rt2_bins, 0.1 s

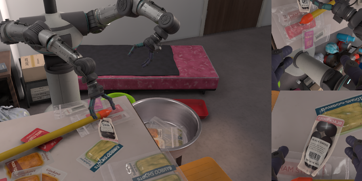R 491 87 641, 55 20 -81, 32 -95 -1, 69, tips 0 -41 96, 8 40 97, -8 39 97. L 405 246 779, -4 -69 -72, -16 -71 69, 58, tips 0 35 96, 8 -34 97, -8 -34 97. Camera 1243 -89 1242, -77 30 -55, 36 93 1

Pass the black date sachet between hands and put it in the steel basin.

0 128 129 127 128 130 127 44 128 128 128 128 128 128 128 128 128 128 128 128 128 128 128 78 128 128 128 128 128 128 128 128 128
